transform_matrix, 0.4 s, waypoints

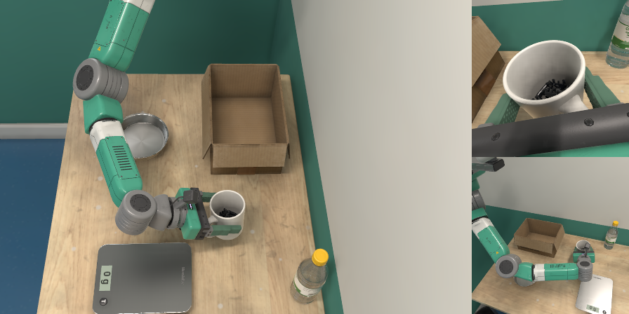R 539 160 113, -17 91 -37, 97 23 11, 77. Camera 1082 84 1163, -55 8 -83, 5 100 6
matrix: -0.187 0.967 -0.170 0.539 0.343 0.227 0.911 0.160 0.920 0.112 -0.375 0.113; gripper: 0.077

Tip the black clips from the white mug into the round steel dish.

matrix: -0.396 0.901 -0.178 0.473 0.246 0.291 0.925 0.085 0.885 0.322 -0.337 0.124; gripper: 0.067
